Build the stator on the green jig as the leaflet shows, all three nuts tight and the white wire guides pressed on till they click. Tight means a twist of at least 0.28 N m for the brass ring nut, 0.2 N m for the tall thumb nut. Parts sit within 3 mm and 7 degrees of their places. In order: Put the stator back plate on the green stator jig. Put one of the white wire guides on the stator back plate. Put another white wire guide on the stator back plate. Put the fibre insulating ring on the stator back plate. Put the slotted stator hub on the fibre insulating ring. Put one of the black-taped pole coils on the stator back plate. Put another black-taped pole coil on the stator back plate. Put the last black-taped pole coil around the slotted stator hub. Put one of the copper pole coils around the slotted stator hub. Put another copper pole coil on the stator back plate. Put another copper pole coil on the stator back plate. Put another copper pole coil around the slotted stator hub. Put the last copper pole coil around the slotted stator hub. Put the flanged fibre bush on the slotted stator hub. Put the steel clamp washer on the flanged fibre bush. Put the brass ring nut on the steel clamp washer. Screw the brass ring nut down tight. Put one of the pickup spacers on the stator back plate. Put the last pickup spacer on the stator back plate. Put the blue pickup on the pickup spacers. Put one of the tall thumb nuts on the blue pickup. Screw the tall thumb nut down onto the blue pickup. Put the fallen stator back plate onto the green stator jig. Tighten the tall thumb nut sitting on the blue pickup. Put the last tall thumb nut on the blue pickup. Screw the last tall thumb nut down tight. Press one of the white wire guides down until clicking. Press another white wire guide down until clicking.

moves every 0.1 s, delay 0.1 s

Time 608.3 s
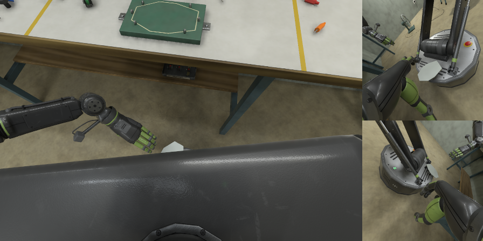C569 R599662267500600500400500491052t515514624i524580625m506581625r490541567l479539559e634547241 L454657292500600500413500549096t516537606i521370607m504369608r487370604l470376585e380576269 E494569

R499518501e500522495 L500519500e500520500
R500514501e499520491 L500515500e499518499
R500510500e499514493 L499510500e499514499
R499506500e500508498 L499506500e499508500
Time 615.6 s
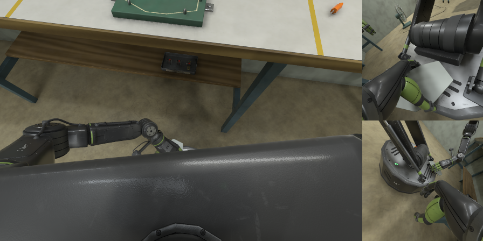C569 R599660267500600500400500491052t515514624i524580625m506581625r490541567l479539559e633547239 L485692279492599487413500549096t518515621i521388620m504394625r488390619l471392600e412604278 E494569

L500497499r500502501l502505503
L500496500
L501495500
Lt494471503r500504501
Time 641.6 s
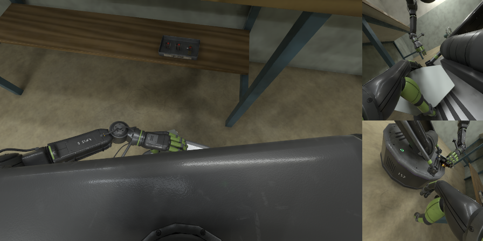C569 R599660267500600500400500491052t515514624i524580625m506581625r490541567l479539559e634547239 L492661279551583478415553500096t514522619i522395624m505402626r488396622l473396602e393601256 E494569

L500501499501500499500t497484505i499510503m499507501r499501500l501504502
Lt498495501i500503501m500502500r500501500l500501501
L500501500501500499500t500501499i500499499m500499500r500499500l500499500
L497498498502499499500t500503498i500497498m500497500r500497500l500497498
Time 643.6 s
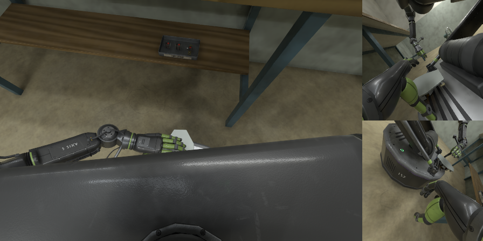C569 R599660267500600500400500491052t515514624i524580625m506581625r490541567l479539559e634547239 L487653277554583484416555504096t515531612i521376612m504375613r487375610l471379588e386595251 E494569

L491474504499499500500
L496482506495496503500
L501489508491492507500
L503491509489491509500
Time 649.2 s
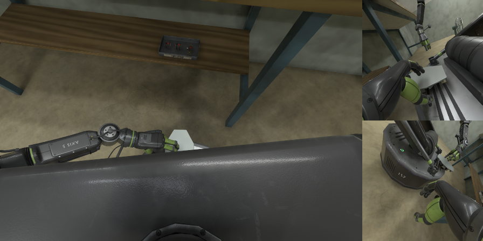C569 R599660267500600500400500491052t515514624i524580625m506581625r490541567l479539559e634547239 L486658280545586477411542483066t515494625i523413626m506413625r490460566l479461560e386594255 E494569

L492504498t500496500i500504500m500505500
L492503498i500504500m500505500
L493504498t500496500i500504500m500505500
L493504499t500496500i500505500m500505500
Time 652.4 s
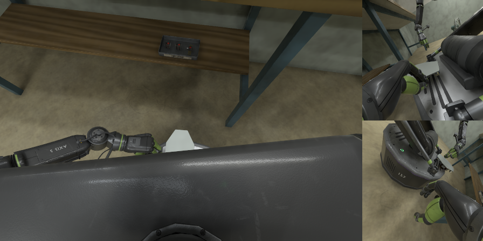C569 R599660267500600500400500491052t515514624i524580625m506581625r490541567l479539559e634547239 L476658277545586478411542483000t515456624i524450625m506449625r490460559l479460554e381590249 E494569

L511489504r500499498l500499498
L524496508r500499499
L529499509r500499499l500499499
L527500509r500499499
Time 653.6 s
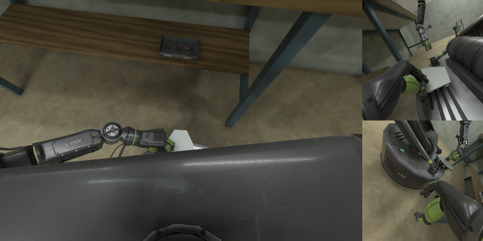C569 R599660267500600500400500491052t515514624i524580625m506581625r490541567l479539559e634547239 L488657281545586478411542483000t515456624i524450625m506450624r490457556l478458551e387595256 E494569

L491506498
L491505498
L492505498
L493504499
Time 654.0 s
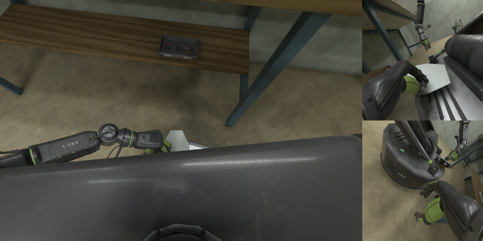C569 R599660267500600500400500491052t515514624i524580625m506581625r490541567l479539559e634547239 L484659280545586478411542483000t515456624i524450625m506449624r490457556l478458551e386594254 E494569

L493504499
L494503499
L495502499
L496503499
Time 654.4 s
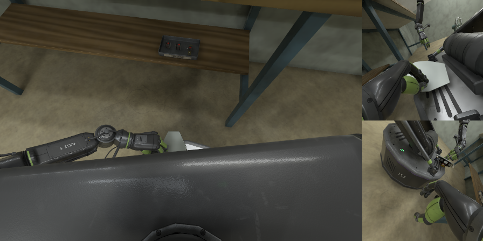C569 R599660267500600500400500491052t515514624i524580625m506581625r490541567l479539559e634547239 L482661279545586478411542483000t515456624i524450625m506449624r490457556l478458551e385594252 E494569

L496503499
L496503499
hold
L498501500
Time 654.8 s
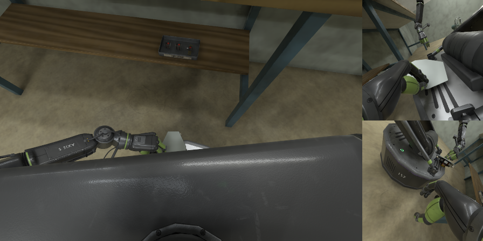C569 R599660267500600500400500491052t515514624i524580625m506581625r490541567l479539559e634547239 L480662279545586478411542483000t515456624i524450625m506449624r490457556l478458551e385594251 E494569

hold
hold
hold
hold
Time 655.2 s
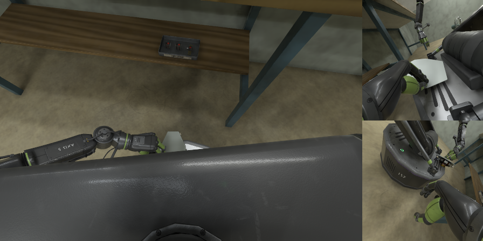C569 R599660267500600500400500491052t515514624i524580625m506581625r490541567l479539559e634547239 L480662279545586478411542483000t515456624i524450625m506449624r490457556l478458551e385594251 E494569

hold
R497498501500499501500t500498500i500502500m500501500
R484493507499498506500e502499513
R470488514499497512500e502499525
R465486516499497514500e502501529
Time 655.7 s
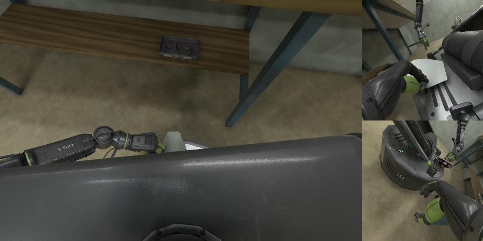C569 R596659268496600500401496490054t515512624i524582625m506582625r490541567l479539559e634547241 L480662279545586478411542483000t515456624i524450625m506450624r490457556l478458551e385594251 E494569

R464486516499497514500e501503529
R463486516498497514500
R464486516498497515500
R464486516499497515500e496509526
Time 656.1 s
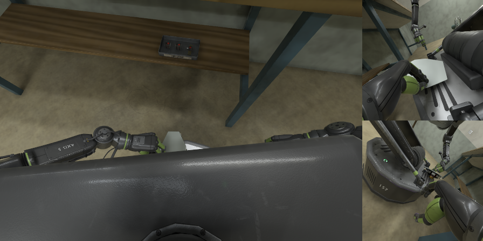C569 R579653275475597497404474485055t515512624i524582625m506582625r490541567l479539559e634548253 L480662279545586478411542483000t515456624i524450625m506449624r490457556l478458551e385594251 E494569

R464487516499497514500e495512521
R466487515499497514500e494516518
R468488514498497513500e495516514
R465493509499497512500e494523510
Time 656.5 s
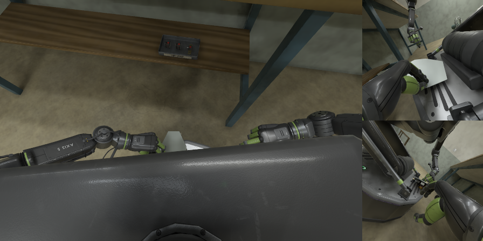C569 R563646282454589494413454482055t515512624i524582625m506582625r490541567l479539559e632553263 L480662279545586478411542483000t515456624i524450625m506449624r490457556l478458551e385594251 E494569

R461500502499498511500e493528508
R458504497499498511500e490534507
R455505497499498512500e487537507
R454505495499498512500e484538507
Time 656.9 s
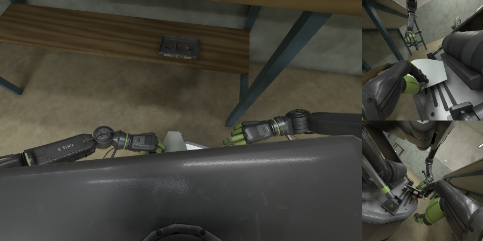C569 R546646283439579490424439479055t515512624i524582625m506582625r490541567l479539559e629565267 L480662279545586478411542483000t515456624i524450625m506450624r490457556l478458551e385594251 E494569

R453504496499497512500e482540504
R453504496499497512500e478544499
R453505496499498512500e474546494
R464504497499499509500e478535493
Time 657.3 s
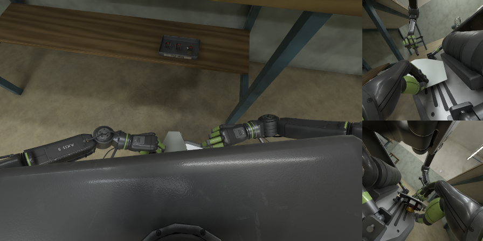C569 R524647281426566485438425478055t515512624i524582625m506582625r490541567l479539559e621584269 L480662279545586478411542483000t515456624i524450625m506450624r490457556l478458551e385594251 E494569

R484501498500499504500e490515496
R497500500
hold
hold
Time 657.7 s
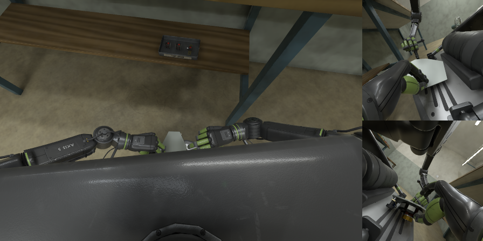C569 R515648280421559484445420477055t515512624i524582625m506582625r490541567l479539559e615593267 L480662279545586478411542483000t515456624i524450625m506450624r490457556l478458551e385594251 E494569

R500499500
R500500500i500499500
R497503499
R494507498500501501500
R494508498t500501500e493511493
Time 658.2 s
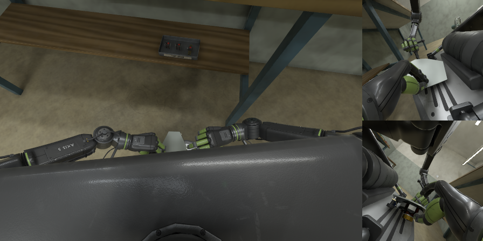C569 R514649280421559484445420477055t515512624i524581625m506582625r490541567l479539559e614594267 L480662279545586478411542483000t515456624i524450625m506450624r490457556l478458551e385594251 E494569

R494508498501500501500e492512492
R491508499501500501500e491513493
R489509499e489514492
R488508498e488513491
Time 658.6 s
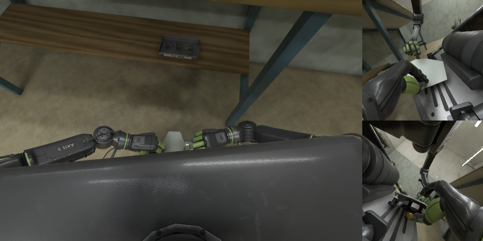C569 R510653279420558485446419476054t515512624i524581625m506582625r490541567l479539559e611599265 L480662279545586478411542483000t515456624i524450625m506450624r490457556l478458551e385594251 E494569

R488508498e488513491
R488508498e488513491
R489508498e489512492
R493505499e493507495
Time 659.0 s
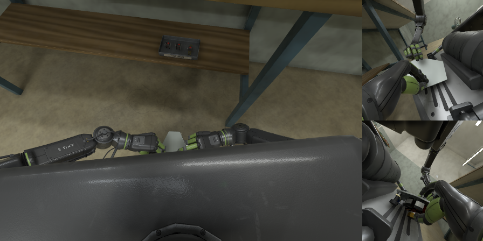C569 R505657278420558485446419476054t515512624i524581625m506582625r490541567l479539559e605605261 L480662279545586478411542483000t515456624i524450625m506450624r490457556l478458551e385594251 E494569

hold
hold
hold
hold
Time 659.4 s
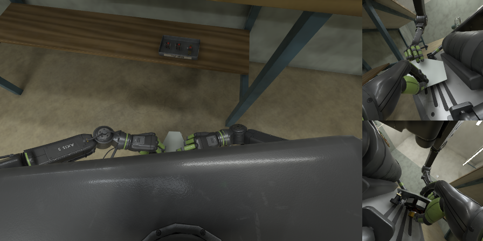C569 R504658278420558485446419476054t515512624i524581625m506582625r490541567l479539559e603607259 L480662279545586478411542483000t515456624i524450625m506450624r490457556l478458551e385594251 E494569

hold
R501500501
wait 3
Rt500505500i500495500m500495500
hold
Rt500505500i500495500
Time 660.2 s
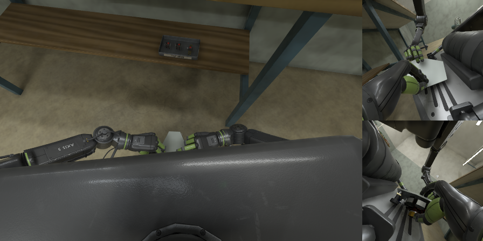C569 R504658278420558485446419476052t515514624i524580625m506581625r490541567l479539559e603607259 L480662279545586478411542483000t515456624i524450625m506450624r490457556l478458551e385594251 E494569

Rt500504500i500495500m500496500
Rt500504500i500495500m500496500
Rt500503500i500495500m500496500
Rt500504500i500495500m500496500
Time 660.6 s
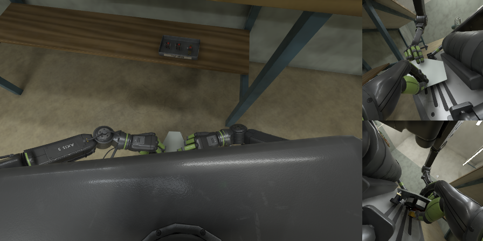C569 R504658278420558485446419476039t515519624i524573625m506575625r490541567l479539559e603607259 L480662279545586478411542483000t515456624i524450625m506450624r490457556l478458551e385594251 E494569

Rt500504500i500495500m500496500
Rt500504500i500498500m500496500
Rt500504500i500501500m500496501
Rt500499500i500501500m500496501
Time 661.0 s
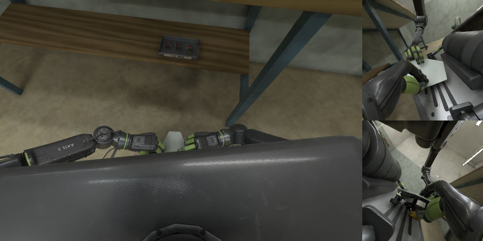C569 R504658278420558485446419476031t515523624i524569626m506570625r490541567l479539559e603607259 L480662279545586478411542483000t515456624i524450625m506450624r490457556l478458551e385594251 E494569

Rt500501500i500498500m501500500
Rt501509498i500494499m500497498r500500498
Rt502521494i499489497m499492496r500500497l500501498
Rt503531489i498485495m499486494r500500497l501500497
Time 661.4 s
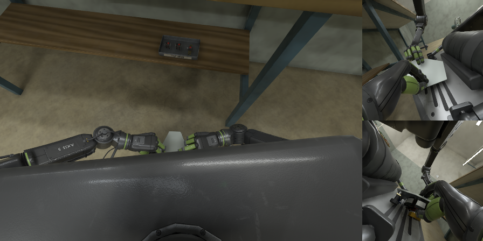C569 R504658278420558485446419476029t515524624i524568626m507568625r490541566l479539559e603607259 L480662279545586478411542483000t515456624i524450625m506450624r490457556l478458551e385594251 E494569

Rt503532488i498484495m499486494r500500497l501501497
Ri498484495m500486495r500500497l501501498
Rt504531489r500500497l501501498
Rr500500497l500500498
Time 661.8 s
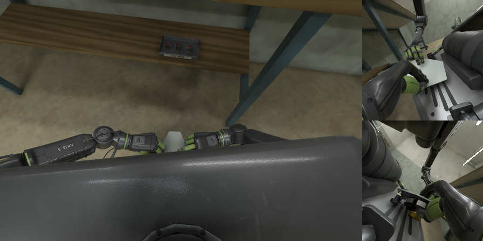C569 R504658278420558485446419476026t515526624i524567625m506567624r490541562l479540556e603607259 L480662279545586478411542483000t515456624i524450625m506450624r490457556l478458551e385594251 E494569

Rr500500497l500500498
Rm499486494r500501497l500500498
Rr500501497l500501498
hold
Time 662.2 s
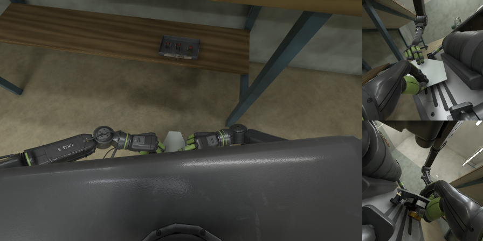C569 R504658278420558485446419476026t515526624i524567625m507567625r490541559l479540553e603607259 L480662279545586478411542483000t515456624i524450625m506450624r490457556l478458551e385594251 E494569

Rr500501498l500501499
Rl500501499
Rr500501499
Rr500501499
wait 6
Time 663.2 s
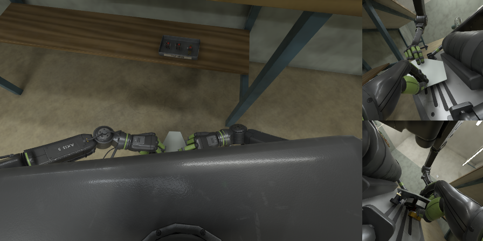C569 R504658278420558485446419476026t515526624i524567625m506567625r490543556l478542551e603607259 L480662279545586478411542483000t515456624i524450625m506450624r490457556l478458551e385594251 E494569

hold
hold
hold
hold
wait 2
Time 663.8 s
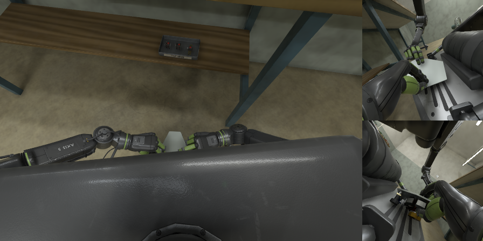C569 R504658278420558485446419476026t515526624i524567625m506567625r490543556l478542551e603607259 L480662279545586478411542483000t515456624i524450625m506450624r490457556l478458551e385594251 E494569

hold
hold
hold
hold
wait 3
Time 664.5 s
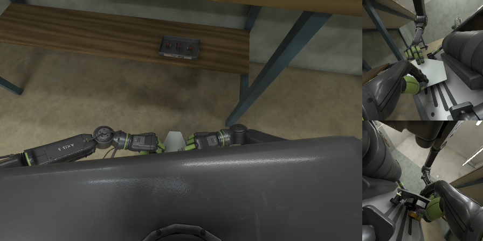C569 R504658278420558485446419476026t515526624i524567625m506567625r490543556l478542551e603607259 L480662279545586478411542483000t515456624i524450625m506450624r490457556l478458551e385594251 E494569

hold
hold
hold
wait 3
Re499501496
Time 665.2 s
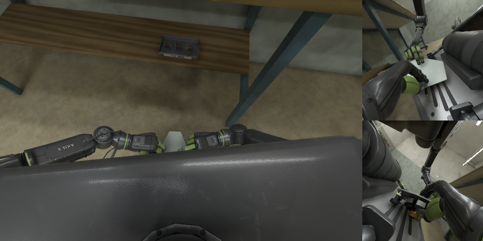C569 R504658278420558485446419476026t515526624i524567625m506567625r490543556l478542551e603607259 L480662279545586478411542483000t515456624i524450625m506450624r490457556l478458551e385594251 E494569

hold
hold
hold
hold
hold
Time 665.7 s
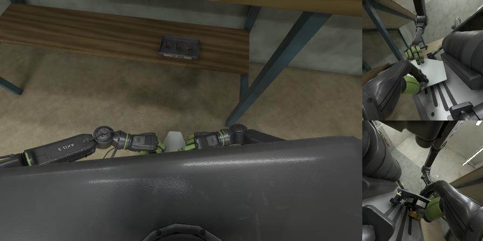C569 R504658278420558485446419476026t515526624i524567625m506567625r490543556l478542551e603607258 L480662279545586478411542483000t515456624i524450625m506450624r490457556l478458551e385594251 E494569

hold
hold
hold
hold
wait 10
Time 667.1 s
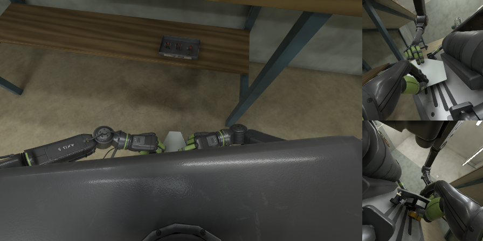C569 R504658278420558485446419476026t515526624i524567625m506567625r490543556l478542551e603607258 L480662279545586478411542483000t515456624i524450625m506450624r490457556l478458551e385594251 E494569

hold
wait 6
L497494499
L492489498
L480485500
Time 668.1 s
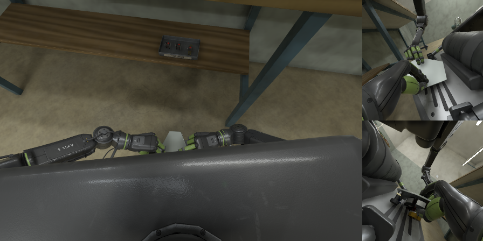C569 R504658278420558485446419476026t515526624i524567625m506567625r490543556l478542551e603607258 L479661278545586477411542483000t515456624i524450625m506450624r490457556l478458551e384593251 E494569

L471483502
Re498503493 L479489502
Re495506486
Re493507484 L500500500
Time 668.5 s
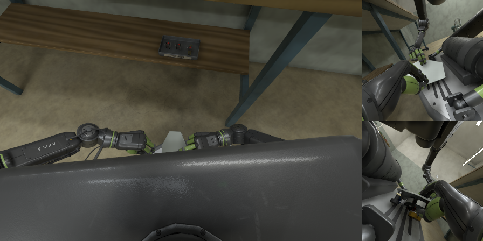C569 R504658278420558485446419476026t515526624i524567625m506567624r490543556l478542551e603608257 L470655279545586478411542483000t515456624i524450625m506450624r490457556l478458551e379586248 E494569

Re492507484
R499499500500501498500t503531488e495505486 L491495501
R498498500500501496500e499501491 L476488502
R496496500500502492500m499486495e505497495 L465483503
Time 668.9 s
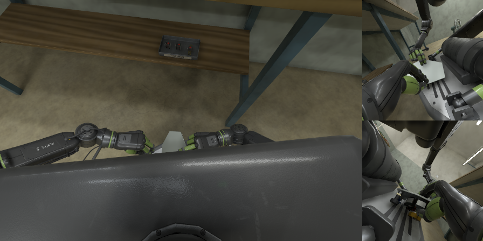C569 R504658278420559486445420477026t515526624i524567625m506567624r490543556l478542551e600610251 L468654279545586478411542483000t515456624i524450625m506450624r490457556l478458551e378585247 E494569

R494494499500503489500e511492499 L462481503
R493493498499504486500 L472485502
R491492497499505484500 L488493501
R490491497500506483500 L497499501
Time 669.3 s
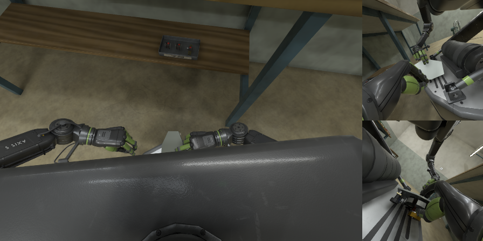C569 R502656278430571488432430480026t515526624i524567625m506567625r490543556l478542551e603608250 L454647280545586478411542483000t515456624i524450625m506450624r490457556l478458551e373575243 E494569

R490491497500506483500
R490491498499505483500
R489491498499505484500
R489491497499505484500
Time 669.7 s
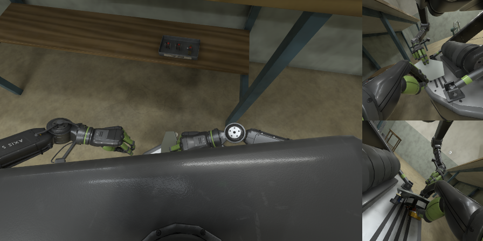C569 R498654277450586493415450486026t514526624i524567625m506567625r490543556l478542551e608603259 L453647280545586478411542483000t515456624i524450625m506450624r490457556l478458551e372574243 E494569

R488491498499506483500
R487492499499506483500t505532488
R486492499499506483500
R484493500499506482500
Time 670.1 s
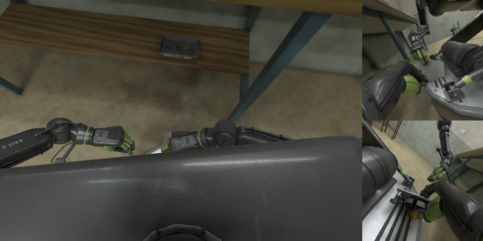C569 R493651276472596494404472493026t514526624i524567625m506567625r490543556l478542551e601608261 L453647280545586478411542483000t515456624i524450625m506450624r490457556l478458551e372574243 E494569

R483494500499506482500
R484495500500506483500
R487497500500505486500
R491498500500503490500
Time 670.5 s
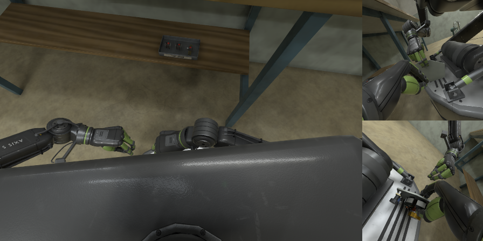C569 R487649276497600495400497502026t514526624i524567625m506567625r490543556l478542551e584617262 L453647280545586478411542483000t515456624i524450625m506450624r490457556l478458551e373574243 E494569

R494499500500502493500
R497499500499501496500
R499500500t505532488
R500500501500500499500
